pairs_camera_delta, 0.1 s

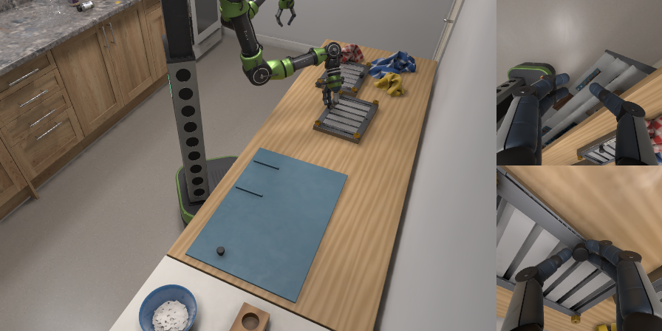R 379 -286 1728, 0 72 70, -29 -67 69, 22, tips 0 -20 144, 12 18 146, -12 20 146. L 216 -834 2176, 0 72 69, 98 -15 15, 30, tips 0 24 145, 12 -23 146, -12 -23 147. Base. Camera 1904, 0 -72 -69

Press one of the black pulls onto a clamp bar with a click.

R: position x=+0 y=+0 z=+0 grip=+8 thumb thumb_x=+0 thumb_y=-4 thumb_z=+1 index index_x=+0 index_y=+6 index_z=+0 middle middle_x=+0 middle_y=+2 middle_z=+0 | L: position x=+0 y=+0 z=+0 grip=+1 thumb thumb_x=+0 thumb_y=-1 thumb_z=+0 index index_x=+0 index_y=+0 index_z=+0 middle middle_x=+0 middle_y=+0 middle_z=+0 | base forward=+0 left=+0 turn_left=+0.0
